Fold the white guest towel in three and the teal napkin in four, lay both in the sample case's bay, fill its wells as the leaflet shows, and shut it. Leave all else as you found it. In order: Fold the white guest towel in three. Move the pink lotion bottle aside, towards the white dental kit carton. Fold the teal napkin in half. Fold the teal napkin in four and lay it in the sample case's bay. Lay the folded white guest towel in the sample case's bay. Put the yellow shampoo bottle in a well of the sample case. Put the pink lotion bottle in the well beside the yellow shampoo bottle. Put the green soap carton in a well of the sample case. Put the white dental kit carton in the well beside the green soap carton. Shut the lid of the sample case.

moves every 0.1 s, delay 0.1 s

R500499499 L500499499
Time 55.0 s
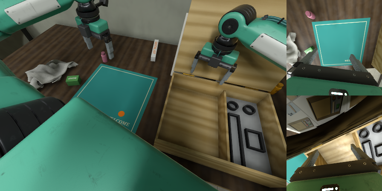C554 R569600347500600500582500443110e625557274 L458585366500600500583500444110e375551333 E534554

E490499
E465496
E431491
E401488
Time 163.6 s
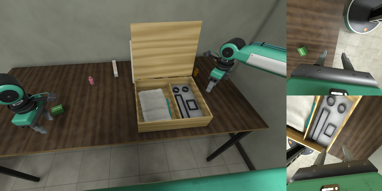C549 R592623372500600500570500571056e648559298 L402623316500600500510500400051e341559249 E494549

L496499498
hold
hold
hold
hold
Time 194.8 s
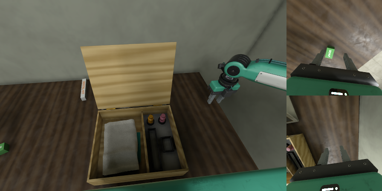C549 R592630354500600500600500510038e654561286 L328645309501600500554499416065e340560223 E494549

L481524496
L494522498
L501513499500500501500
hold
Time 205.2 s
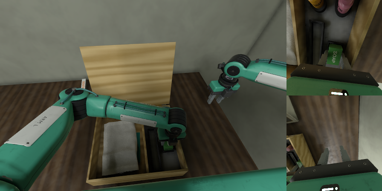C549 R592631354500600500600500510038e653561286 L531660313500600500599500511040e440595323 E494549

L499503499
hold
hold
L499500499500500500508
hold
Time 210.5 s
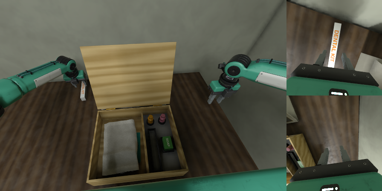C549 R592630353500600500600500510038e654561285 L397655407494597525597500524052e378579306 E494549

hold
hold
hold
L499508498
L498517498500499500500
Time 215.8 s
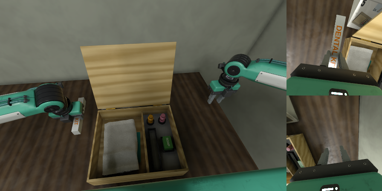C549 R592630354500600500600500510038e654561286 L430632328495597526598500517027e351569275 E494549

L550498477500502500500
L551500481500502500500e533509547
L552501483e538510549
L552501484500501500500e544512548
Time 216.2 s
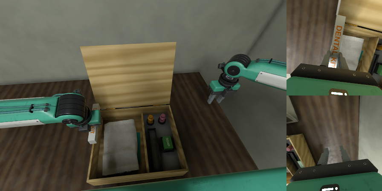C549 R592630354500600500600500510038e654561286 L449632320496597526599500515027e359573289 E494549

L553501485500502500500e548513546
L552501485
L552502484500502500500
L552501484
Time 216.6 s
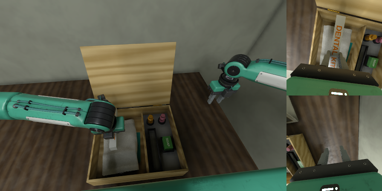C549 R592631354500600500600500510038e654561286 L472633314496597526599501514027e380578309 E494549

L551501485500502499500e559512527
L551501485e558509523
L551501485500501500500e561506520
L551503485501501500500e563493519
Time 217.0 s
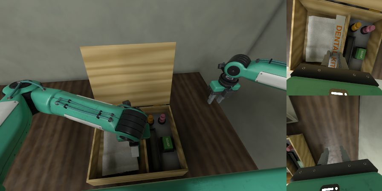C549 R592630354500600500600500510038e654561286 L495633308497597525599500512027e406584321 E494549

L547509487501502500500e555492514
L540516488e546506505
L525528492e527518498
L510537496e509520495
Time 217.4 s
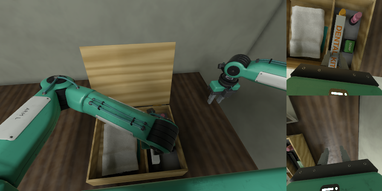C549 R592631354500600500600500510038e653561286 L514639303497597526600501510027e430583327 E494549

L500534499e500516495
L498525499
L499513499
hold
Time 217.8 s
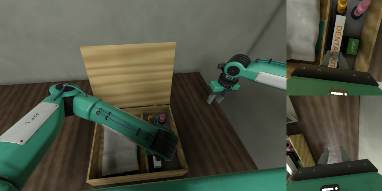C549 R592630354500600500600500510038e654561286 L515652303497597525600501510027e433591325 E494549

hold
hold
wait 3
L498499499
hold
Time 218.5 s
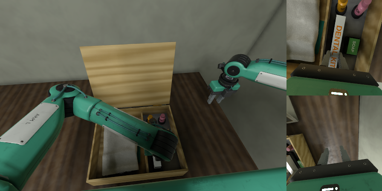C549 R592630354500600500600500510038e654561286 L515653303497597525600500510027e433591325 E494549

hold
hold
L501505499
L501511499500499500500
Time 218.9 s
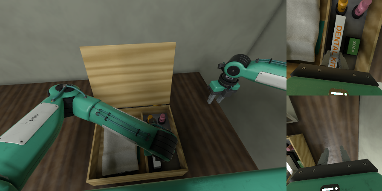C549 R592630354500600500600500510038e654561286 L515653303497597525600500510027e433591325 E494549

L500513499
L499512499
L499511499
L499508499
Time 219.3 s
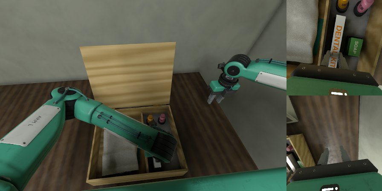C549 R592630354500600500600500510038e654561286 L515659303497597525599501511027e433595323 E494549

L499504498
hold
L500503498500500500500
hold
L499503498500500500509
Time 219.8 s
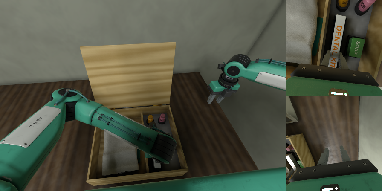C549 R592631354500600500600500510038e654561286 L516660303497597526599500511027e433595323 E494549

hold
hold
hold
R497498499 L500498499
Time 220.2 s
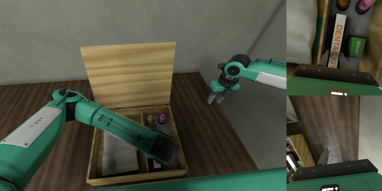C549 R592630354500600500600500510038e654561286 L515660303497597526599500511036e433596323 E494549

R490491500500497501500 L500488499
R481483502500493502500 L500476498e501485506
R470473504500488503500 L499463497
R462466505499484505497 L497456498
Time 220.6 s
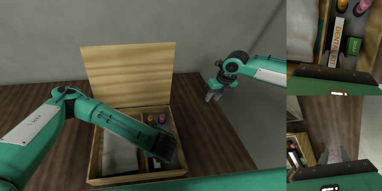C549 R586626355498600500599502517038e652560288 L516654303497597526599500511036e433593324 E494549

R458463505499483505500 L485461506
R457462505500483505500 L470471515
R457462506500482505500e481487527 L458483523
R457462506499482505500 L453492527
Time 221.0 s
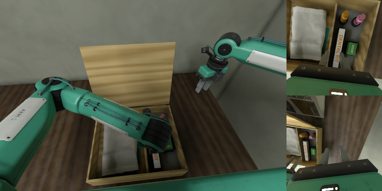C549 R566608358490599497589511545035e644555301 L504638308497597526599500510036e420583325 E494549

R457462506499483505500 L451495529499499500500
R457463506499483506497 L452495528e441484483
R458463505500483506500 L451496527500500500500e444483479
R458462505500483506497 L450496525e445484475
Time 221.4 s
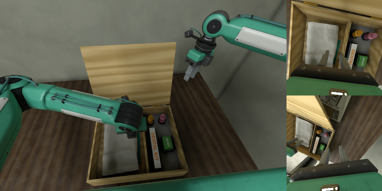C549 R551594361484598493575517563032e637551310 L487637319497597525599500511036e401578320 E494549

R458462505500483505500 L448496520e446487470
R457462506500483505500 L446496517e448488466
R457463506499483505500 L444496512e449489461
R457463506499483505497 L444497507e451490457
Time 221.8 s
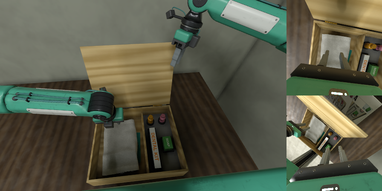C549 R531576364478597486552524582029e620544324 L461635328497597526599500511036e373570303 E494549

R458462505500483505500 L444497503e456491454
R458464506500482506500 L444497499e459490451
R459468511500482506500 L444497496500499500500e462491447
R460475518500482506497 L445497494e466491445
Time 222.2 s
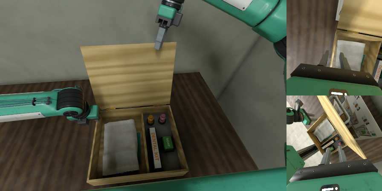C549 R515562367475595480530527592026e606539331 L440634329497597526599500511036e359567288 E494549

R463487527501483507500 L445498494500500500500e471492444
R466498536502483508500 L445498495e476494444
R471507540502484508500 L445497495500500500500e481494445
R474513538502487507500 L445497494e486493448
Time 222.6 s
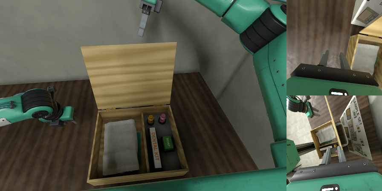C549 R497559383470592473499528596023e580538339 L413634326497597526599500511036e344563257 E494549

R482518525502492505500 L446497494
R490519511 L449497494
R498513503 L460497495
L472497496
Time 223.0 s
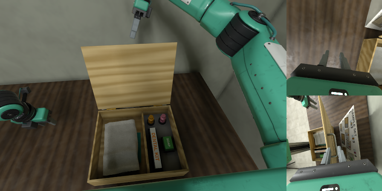C549 R491565390469591472490526596023e571541340 L393633324497597526599500511036e341561240 E494549

L486498498
hold
hold
hold
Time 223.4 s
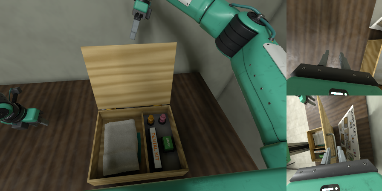C549 R491566390468591473491526596023e571542341 L388633324497597526599500510036e340561234 E494549

L501499499
hold
R503499498 L502499499
R503499498 L503499499
R503499498
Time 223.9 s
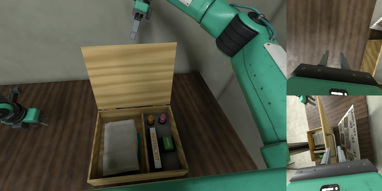C549 R492566390468591473491526596023e571542341 L388633324497597526599500511036e340561234 E494549

hold
hold
hold
R499505497
R497511496
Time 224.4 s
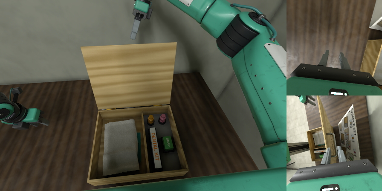C549 R492566390468591473491526596023e572542341 L388633324497597526599500511036e340561235 E494549

R495515495
R495517494
R494518494
R495518495e498508501
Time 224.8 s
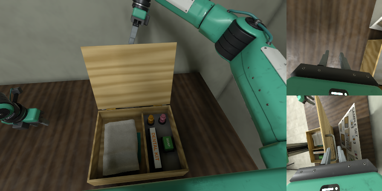C549 R489573388469591473491526596023e572547341 L388633324497597526599500511036e340561235 E494549

R495515495
R497512495
R499506497
R501502498
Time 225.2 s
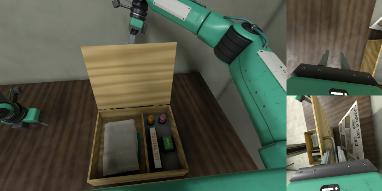C549 R487579387469591473491526596023e573549341 L388633324497597526599500511036e340561235 E494549

R501499499
R501499499500500500497
hold
hold
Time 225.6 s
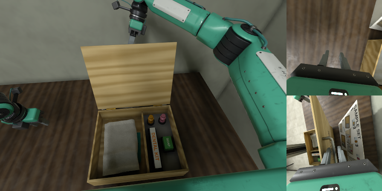C549 R487580387469591473491526596020e573549341 L388633324497597526599500511036e340561235 E494549

R502499498500500500497
hold
R501499499500500500497
R501499499
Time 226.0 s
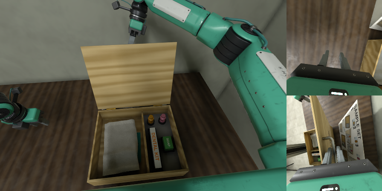C549 R487580387469591473491526596017e573549341 L388633324497597526599500511036e340561235 E494549

R501499499500500501497
hold
R502499500500500500497
hold
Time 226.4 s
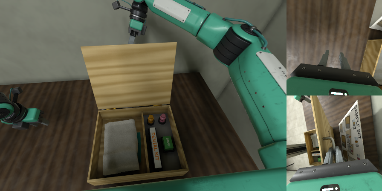C549 R487580387468591472491526596010e573550342 L388633324497597526599500511036e340561235 E494549

hold
R502499499
R503496490
R504492477499499500500
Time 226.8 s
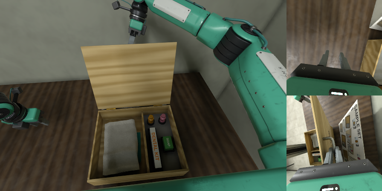C549 R487580386468591472492526596010e573549341 L388633324497597526599500511036e340561235 E494549

R506489463e519498498
R507489453498499500500e525499496
R507491449497499500500e523499496
R507495449 L502499500
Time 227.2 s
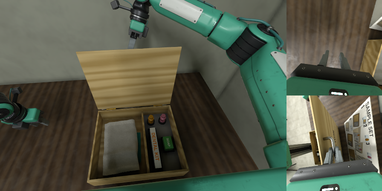C549 R488575370468590471492528596010e582549340 L388633324497597526599500511036e340561235 E494549

R507498450497499499500
R508501450496498499500 L501499500
R508504449e516504496
R508507449497499500500e515505496
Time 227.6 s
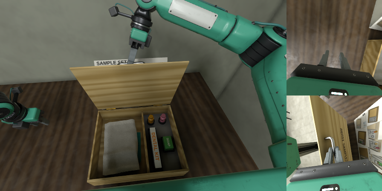C549 R491575346469589468492531595010e594550338 L388633324497597526599500511036e340561235 E494549

R508511450497499500500e515509496
R508514452497498500500e511511497
R508518454497498499500e511509497
R508521456497499499500
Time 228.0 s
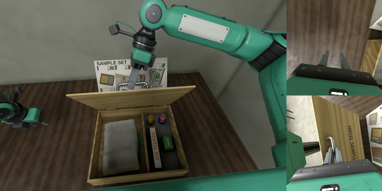C549 R492581329468588465492534594010e599553336 L388633324497597526599500511036e340561235 E494549

R508525457497499499500
R508528458497498500500
R507530461497498500500
R507532463497499500500
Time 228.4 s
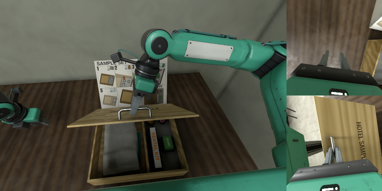C549 R494594308469587461492538592010e603561335 L388633324497597526599500511036e340561236 E494549

R507535465497499499500e503518499
R506537468497499499500e500519499 Le500499501
R506539471497499499500e500523498
R505541474497499500500
